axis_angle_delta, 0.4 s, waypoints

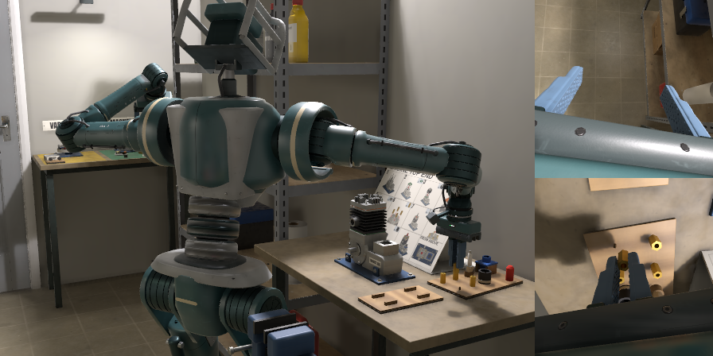R 426 -457 82, 1 0 -100, 39 92 0, 12. L 339 529 422, 46 49 -74, 72 -69 0, 95. Base. Camera -1178 -864 612, 83 52 -18, 53 -85 -1

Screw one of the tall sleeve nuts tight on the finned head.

right position: 3.6 10.1 10.2; rotation: -0.01 -0.01 1.00 16.6; gripper: 0.9
left position: 0.0 0.0 0.0
base: 0.0 0.0 0.0
